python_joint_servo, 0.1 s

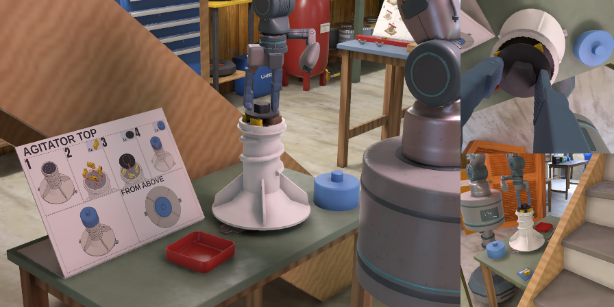R joints -11 25 117 0 37 -145, 494 92 293, 1 1 -100, -41 -91 -1, 47. Torso joints 255. Base. Camera -925 1053 778, 81 -48 -34, -51 -86 0
arm.servo_j([-0.194, 0.431, 2.046, 0.006, 0.654, -2.533])
arm.gripper.move(0.047)
torso.move(0.255)
base.move(0.000, 0.000, 0.000)

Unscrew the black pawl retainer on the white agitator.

arm.servo_j([-0.217, 0.418, 2.070, -0.001, 0.643, -1.980])
